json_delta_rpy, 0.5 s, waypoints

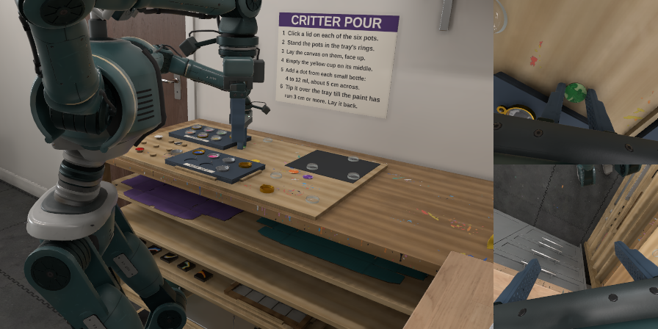R 325 -261 302, 0 0 -100, 0 100 0, 110. L 370 524 24, 0 0 -100, -32 -95 0, 31. Base. Camera 300 -1020 500, 5 94 -34, 100 -5 2

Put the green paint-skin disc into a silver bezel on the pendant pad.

{"left": {"position": {"x": -3.9, "y": -14.1, "z": 26.6}, "rotation": {"roll": 0.0, "pitch": 0.0, "yaw": 6.8}, "grip": 0.26}, "base": {"forward": -0.2, "left": -0.1, "turn_left": 0.0}}
